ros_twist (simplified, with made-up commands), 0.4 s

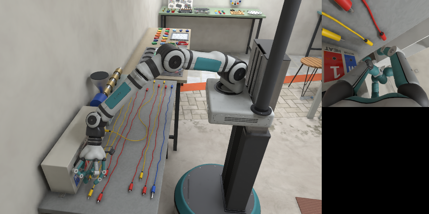R 649 493 70, 1 63 -78, 1 78 63, 38, tips 0 28 100, 20 -7 147, 16 22 107, -16 21 108, -19 -6 147. Base. Camera 290 1096 872, 9 -82 -56, -99 -11 0

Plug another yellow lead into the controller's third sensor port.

twist: {linear: {x: 0.012, y: 0.023, z: -0.104}, angular: {x: 0.26, y: -0.01, z: -0.26}}
gripper: {position: 0.038}
thumb: {thumb_x: 0.000, thumb_y: 0.000, thumb_z: 0.000}
index: {index_x: 0.000, index_y: 0.000, index_z: 0.000}
middle: {middle_x: 0.000, middle_y: 0.000, middle_z: 0.000}
ring: {ring_x: 0.000, ring_y: 0.000, ring_z: 0.000}
little: {little_x: 0.000, little_y: 0.000, little_z: 0.000}
cmd_vel: {linear: {x: 0.000, y: 0.000}, angular: {z: 0.000}}
